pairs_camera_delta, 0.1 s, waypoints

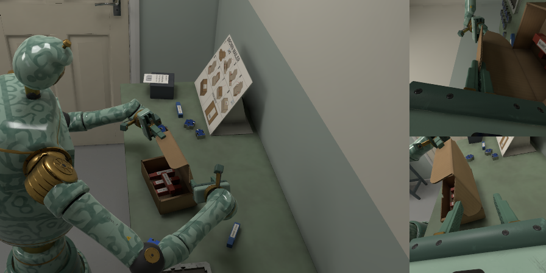R -6 149 1549, -27 -22 94, 96 -14 24, 58. L -151 2 1680, 59 49 -64, 16 71 69, 2. Base. Camera 1245, 8 -78 -62

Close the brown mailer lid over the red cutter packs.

R: position x=-34 y=-3 z=+12 rotation rx=+0.1 ry=-5.3 rz=-3.8 grip=+1 | L: position x=+1 y=+5 z=+3 rotation rx=+3.9 ry=+6.3 rz=-9.0 grip=-2 | base forward=-1 left=+0 turn_left=+0.0
